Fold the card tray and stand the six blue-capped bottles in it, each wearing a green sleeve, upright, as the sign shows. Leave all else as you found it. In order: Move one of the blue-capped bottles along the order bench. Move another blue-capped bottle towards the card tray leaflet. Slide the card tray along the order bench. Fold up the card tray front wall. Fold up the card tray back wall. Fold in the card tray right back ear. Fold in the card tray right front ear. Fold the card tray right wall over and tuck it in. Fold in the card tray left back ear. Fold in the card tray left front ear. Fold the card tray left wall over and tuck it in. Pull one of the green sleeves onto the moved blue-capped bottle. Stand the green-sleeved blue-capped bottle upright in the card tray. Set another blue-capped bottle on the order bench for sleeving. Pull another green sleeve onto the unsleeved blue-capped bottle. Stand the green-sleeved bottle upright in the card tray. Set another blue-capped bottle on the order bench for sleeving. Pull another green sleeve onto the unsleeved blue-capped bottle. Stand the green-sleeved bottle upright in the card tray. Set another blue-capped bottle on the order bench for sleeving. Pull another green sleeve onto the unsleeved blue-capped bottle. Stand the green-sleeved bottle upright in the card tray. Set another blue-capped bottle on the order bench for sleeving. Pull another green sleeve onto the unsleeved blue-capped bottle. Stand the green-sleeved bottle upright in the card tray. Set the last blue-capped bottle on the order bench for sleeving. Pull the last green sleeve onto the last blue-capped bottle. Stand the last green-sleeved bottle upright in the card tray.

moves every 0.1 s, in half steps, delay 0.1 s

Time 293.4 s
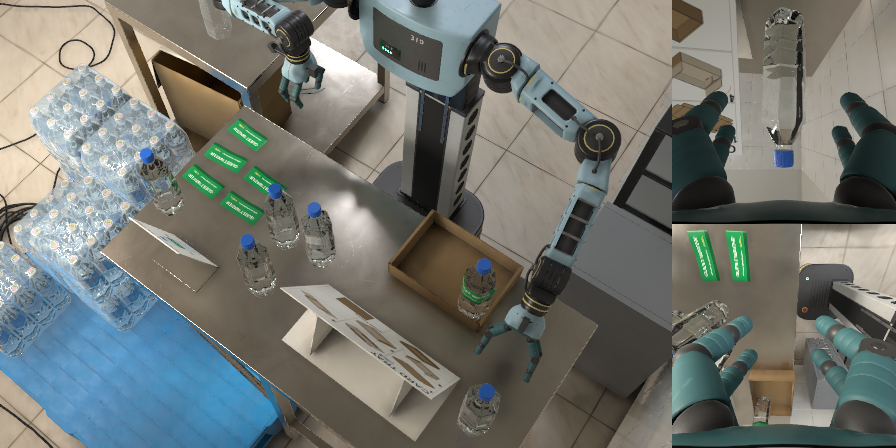C562 R456879545500600500561500580056t519464631i519536631m481536631r481464631e411846603 L566913377458565436584501445102t519559631i519441631m481441631r481559631e618852478

L452534426494498500500
L450530424
L452528430
L464522450
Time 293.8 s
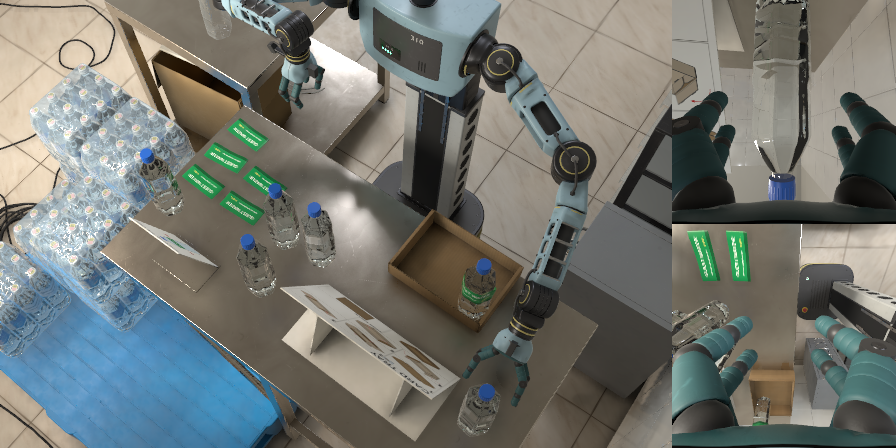C562 R455879545500600500561500580056t519464631i519536631m481536631r481464631e411846603 L558920364457562434584500446102t519559631i519441631m481441631r481559631e600862469

L478514474
hold
Lt500495500i500504500m500504500r500495500
L500498504500500502500
